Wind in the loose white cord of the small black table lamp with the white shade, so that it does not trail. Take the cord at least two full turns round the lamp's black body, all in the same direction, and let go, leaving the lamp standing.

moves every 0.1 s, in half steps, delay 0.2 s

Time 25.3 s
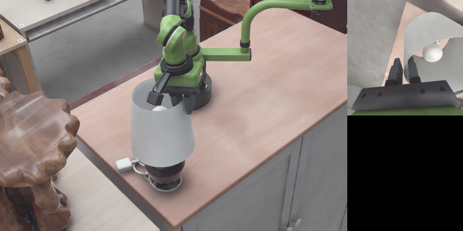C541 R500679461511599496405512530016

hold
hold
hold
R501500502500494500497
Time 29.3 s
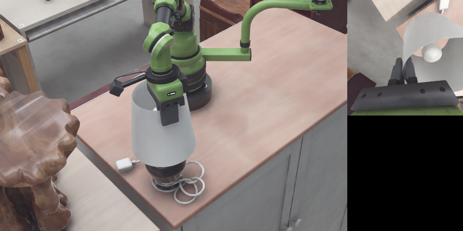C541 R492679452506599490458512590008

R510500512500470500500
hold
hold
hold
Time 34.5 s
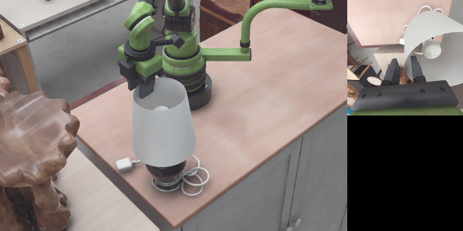C541 R475677478492599509563511424028

R544510509500584500494
R527506501500550500500
R512504500500524500494
hold
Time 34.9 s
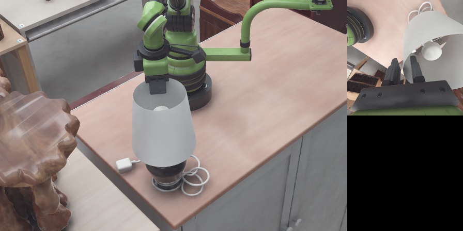C541 R484679481499599512503512401022

R501500502502502499494
R500500500
R500500500499500498497
hold
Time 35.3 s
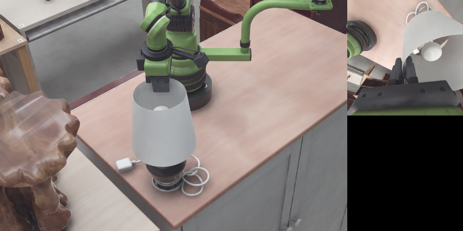C541 R486679481501599512493512401010

R500500500500500500497
hold
R497500499500494500500
R488500500500482500504
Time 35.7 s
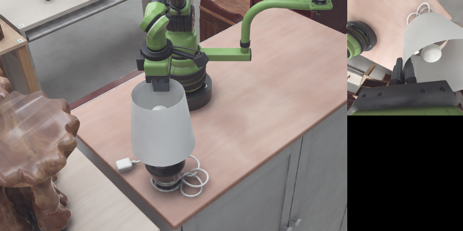C541 R486679481501599512493512401006

R478500500500462500500
R467500497498442501500
R457502490498420501500
R451502479497402499500
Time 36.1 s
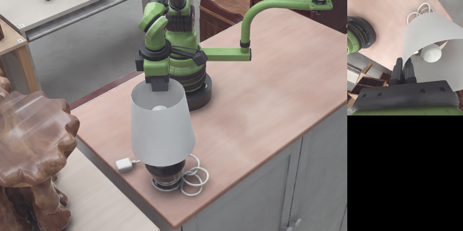C541 R485679482500599512502512401006

R447502470499386498500
R449500462500378500500
R455500453500372500500
R463502443498372501500
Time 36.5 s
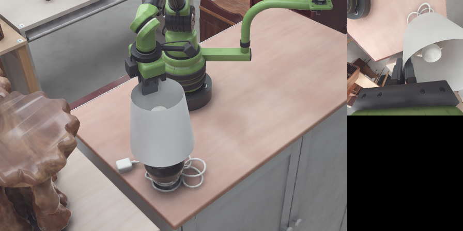C541 R477679479494599511550512414006

R471500438498370501500
R484500434498372501500
R497500433500370500500
R509500432498372501500
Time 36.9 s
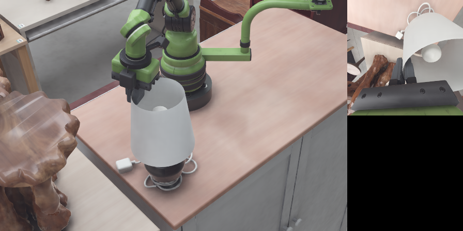C541 R470679471489599504594512469006

R521500434498372501500
R532500439497372499500
R543500446499370498500
R552500455497370499500
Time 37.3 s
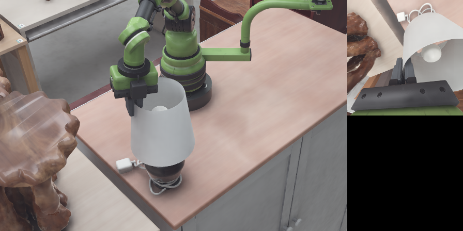C541 R471679460489599496591512540006

R558500465497370499500
R563500476497370499500
R566500488499372498500
R567500500498372497500
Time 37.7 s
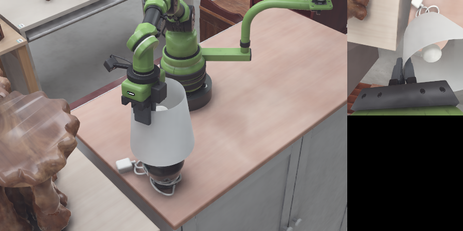C541 R479679452494599490541511591006

R563500509498380497500
R553500516498392497500
R543498518496408498500
R533498517497426499500
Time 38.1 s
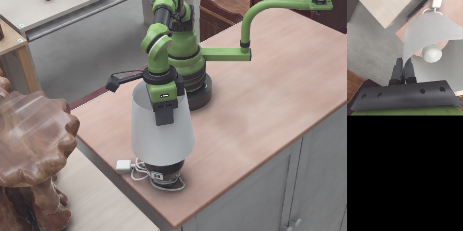C541 R489680452503599490472510595006

R523498514497448499500
R512498507496468498500
hold
hold
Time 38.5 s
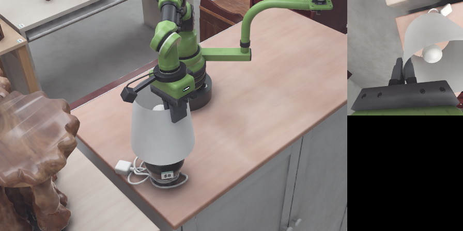C541 R495680455507599493434510574006

hold
hold
hold
hold
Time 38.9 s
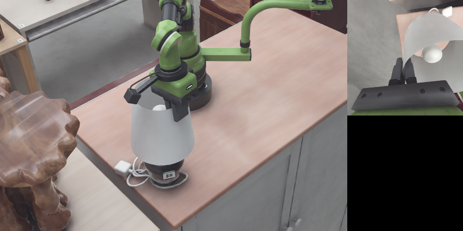C541 R496680456508599493429510570006

hold
hold
hold
hold
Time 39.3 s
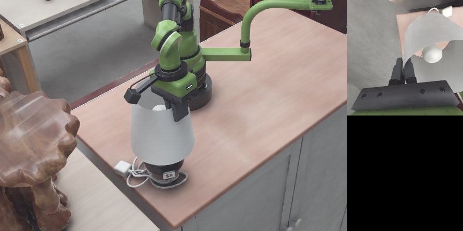C541 R496680456508599493429510570006

hold
hold
hold
hold
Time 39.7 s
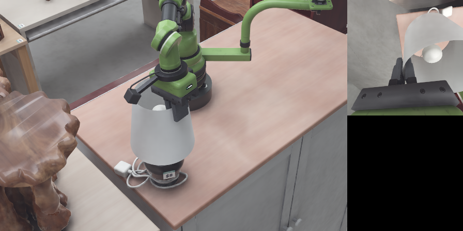C541 R496680456508599493429510570006

hold
hold
hold
hold
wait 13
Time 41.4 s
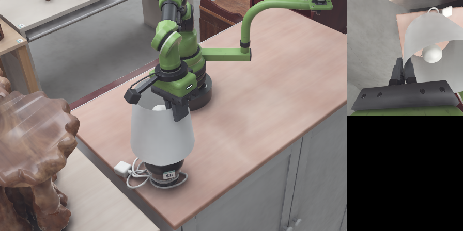C541 R496680456508599494429510569006

hold
hold
hold
hold
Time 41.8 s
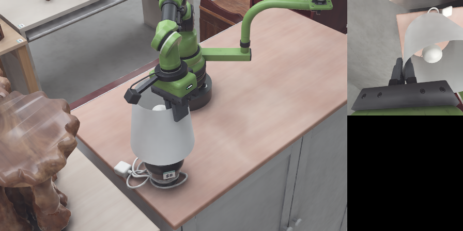C541 R496680456508599494429510569006

hold
hold
hold
hold
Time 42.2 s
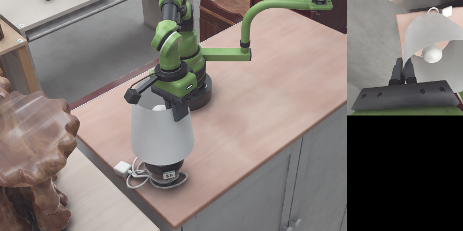C541 R496680456508599494429510569006

hold
hold
hold
hold
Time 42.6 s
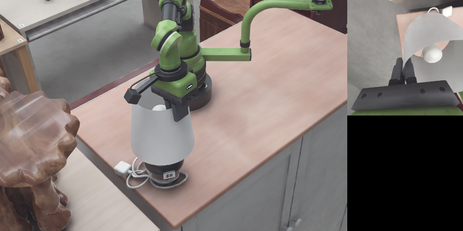C541 R496680456508599494429510569006

hold
hold
hold
hold
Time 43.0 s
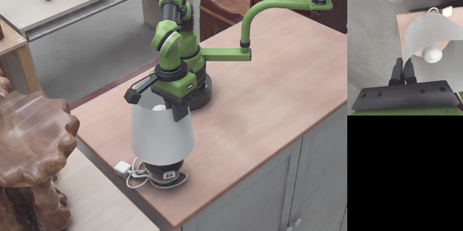C541 R496680456508599494429510569006

hold
hold
hold
hold
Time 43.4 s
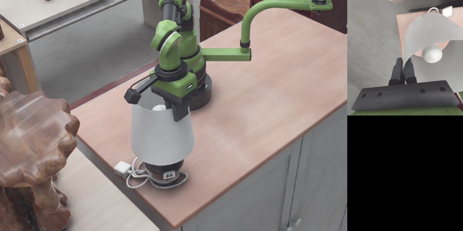C541 R496680456508599494429510569006

hold
hold
hold
hold
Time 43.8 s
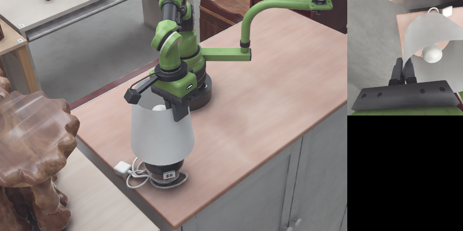C541 R496680456508599494429510569006

hold
hold
hold
R496498498
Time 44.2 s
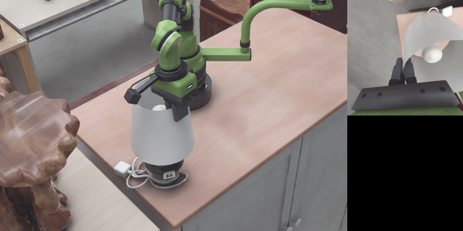C541 R496680456508599494429510569006

R491498501
R488498503496502501500
R486498504496502501530
R486498504
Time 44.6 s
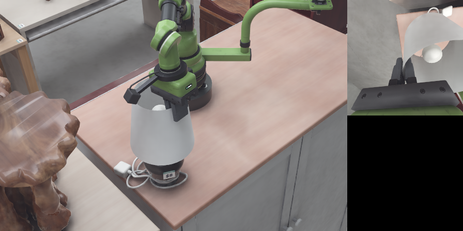C541 R496680456509599493429511569006

hold
hold
R497498502
R496490501500504500500
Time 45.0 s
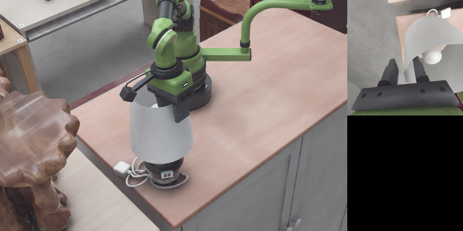C541 R494679457508599492429512570036

R494480499500506500500
R492460498500514500500
R488444500500520500524
R484428501500528500500
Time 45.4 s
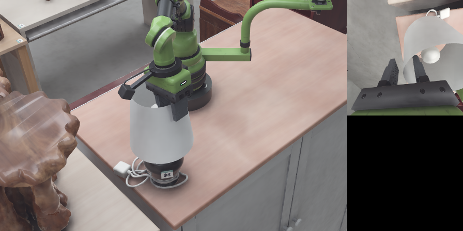C541 R493678457508599491430512571036

R483420504500534500500
R488420518500538500500
R494426535500538500500
R504436554500532500500
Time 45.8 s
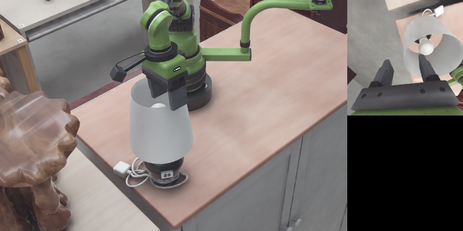C541 R491667457507599490441512580060

R513448568502524499500
R520462575502516499500
R522474574502510499500
R520484561
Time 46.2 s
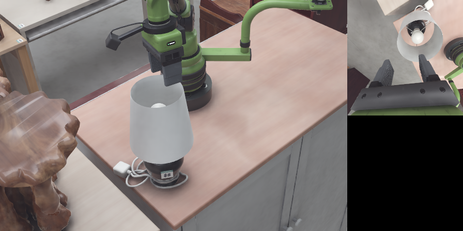C541 R491656464505599489457512589060

R515490545
R510496527
R504498514500500500500
hold
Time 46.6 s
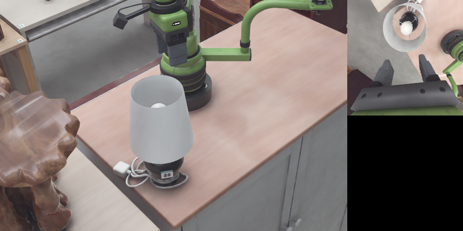C541 R494652475505599489461512591060

hold
R500500500
hold
hold
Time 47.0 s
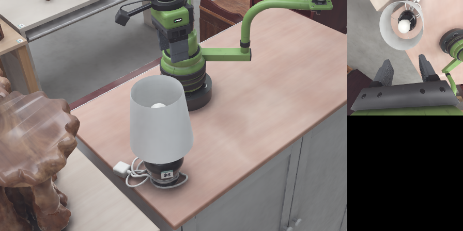C541 R495652476505599489461512591060

hold
hold
hold
hold
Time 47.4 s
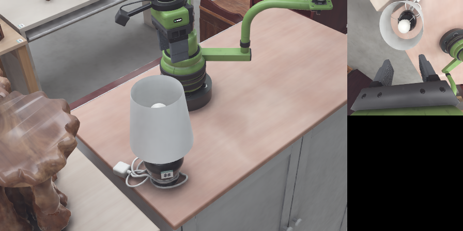C541 R495652476505599489461512591060

hold
hold
hold
hold
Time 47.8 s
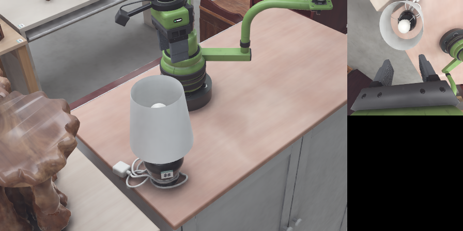C541 R495652476505599489461512591060

hold
hold
hold
hold
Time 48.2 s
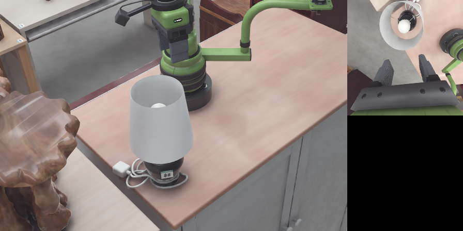C541 R495652476505599489461512591060

hold
hold
hold
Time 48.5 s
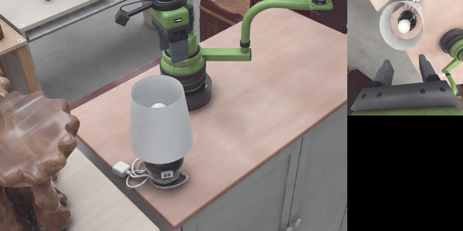C541 R495652476505599489461512591060

hold
hold
hold
hold
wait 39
done
